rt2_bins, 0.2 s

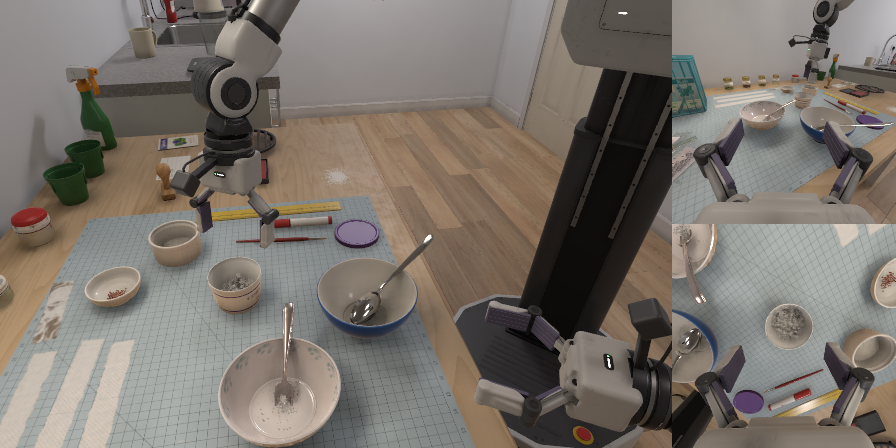R 682 -431 128, 13 3 -99, 26 -97 0, 96. L 686 -51 152, 26 -97 0, -97 -26 0, 96. Camera 1016 3 514, -66 -49 -57, -59 81 -1

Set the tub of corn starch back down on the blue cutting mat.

0 124 130 148 128 128 128 0 128 128 128 128 128 128 0
